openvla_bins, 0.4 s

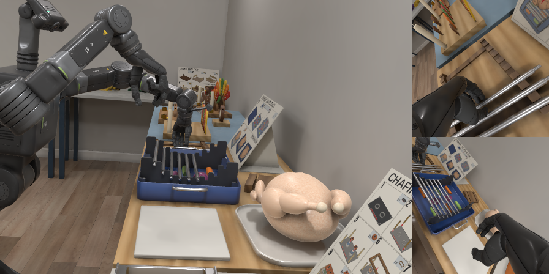R -153 -95 1163, -8 97 21, 87 -4 49, 32, tips 15 23 124, 23 71 125, 7 70 126, -10 40 66, -21 39 60. L -89 48 1920, -2 99 -11, 20 -11 -97, 15, tips 16 -32 124, 21 -62 126, 4 -62 125, -13 -62 122, -28 -65 109. Base. Camera 1349, 8 -97 -21

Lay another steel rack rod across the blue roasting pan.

128 128 128 128 128 128 86 128 128 128 128 128 128 128 128 128 128 128 128 128 128 128 128 128 128 128 128 128 0 127 123 128 128 132 128 128 132 128 128 132 128 128 133 128 128 128 128
